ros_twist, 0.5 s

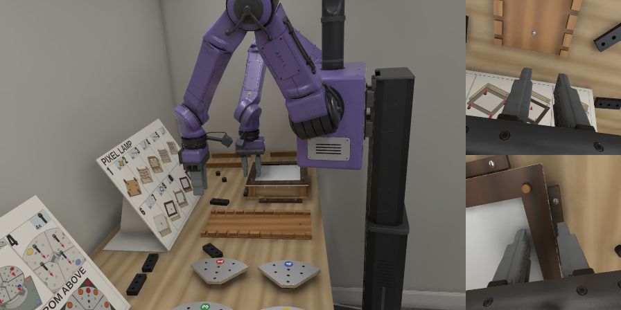R 316 -6 71, 0 0 -100, 99 17 -1, 34. L 382 261 130, 0 0 -100, -17 99 0, 29. Base. Camera -39 1061 531, 35 -88 -33, -94 -34 -8

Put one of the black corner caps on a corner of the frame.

right_twist: {linear: {x: 0.069, y: -0.038, z: 0.069}, angular: {x: 0.19, y: -0.61, z: 0.38}}
right_gripper: {position: 0.034}
left_twist: {linear: {x: 0.076, y: 0.189, z: -0.016}, angular: {x: -0.01, y: 0.00, z: -0.39}}
left_gripper: {position: 0.034}
cmd_vel: {linear: {x: 0.000, y: 0.000}, angular: {z: 0.000}}
